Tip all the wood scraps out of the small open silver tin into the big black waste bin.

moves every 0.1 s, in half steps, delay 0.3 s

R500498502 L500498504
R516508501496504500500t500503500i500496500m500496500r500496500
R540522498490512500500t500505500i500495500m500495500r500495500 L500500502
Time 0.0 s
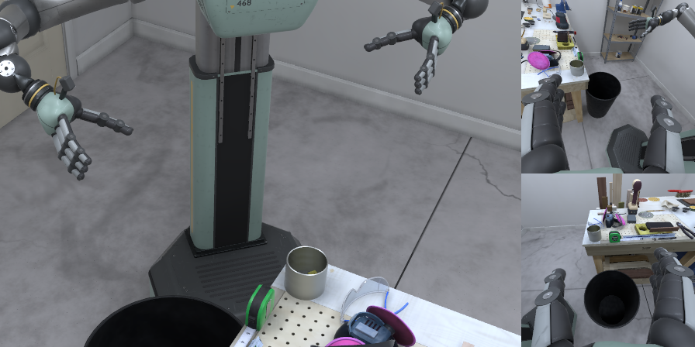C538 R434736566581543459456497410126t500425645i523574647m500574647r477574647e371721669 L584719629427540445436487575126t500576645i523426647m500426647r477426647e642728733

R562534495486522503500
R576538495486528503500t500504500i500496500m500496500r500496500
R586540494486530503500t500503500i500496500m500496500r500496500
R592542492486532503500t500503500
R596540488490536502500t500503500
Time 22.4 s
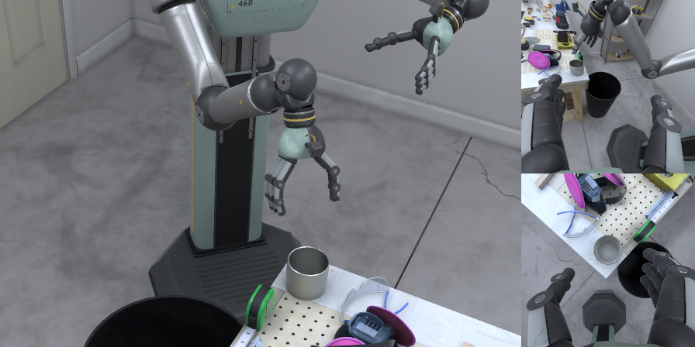C538 R533749549514592462406500466103t500439645i523558647m500559646r477558647e486751629 L584719629427540445436487575126t500576645i523426647m500426647r477426647e642728733

hold
hold
hold
hold
hold
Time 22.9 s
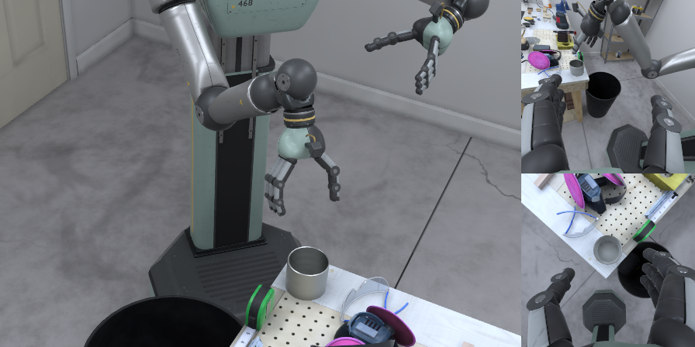C538 R533749549514592462406500466103t500439645i523558647m500559646r477558647e486751629 L584719629427540445436487575126t500576645i523426647m500426647r477426647e642728733

hold
hold
hold
hold
hold
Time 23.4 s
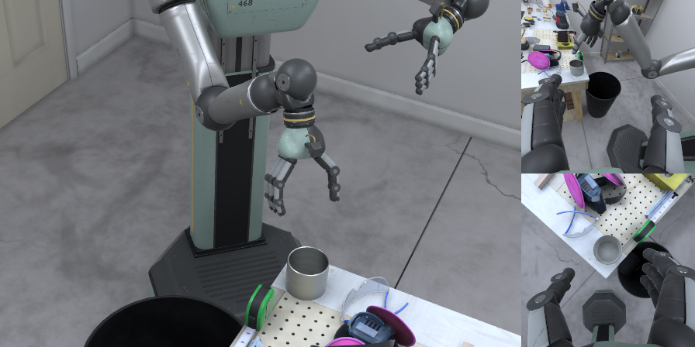C538 R533749549514592462406500466103t500439645i523558647m500559646r477558647e486751629 L584719629427540445436487575126t500576645i523426647m500426647r477426647e642728733

done
